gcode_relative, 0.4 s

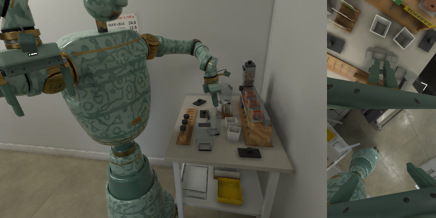R 250 -341 456, 0 0 -100, 0 -100 0, 110. L 373 339 174, 13 10 -99, 65 -76 1, 9. Base. Camera 730 -490 610, -58 68 -45, 79 61 -10

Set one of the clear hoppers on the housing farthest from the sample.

T2 G91 G1 X-4.5 Y-5.1 Z-10.7 A0.0 B0.0 C0.0 S9.8
